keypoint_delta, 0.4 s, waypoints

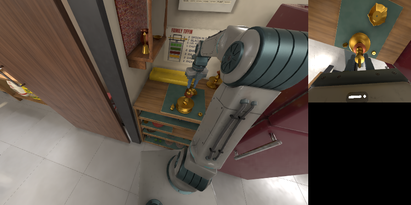R 239 430 505, 0 100 0, 99 0 14, 27. Base. Camera 671, 0 76 65, 100 0 0

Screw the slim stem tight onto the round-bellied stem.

R500500500485500498515500502 B500500500
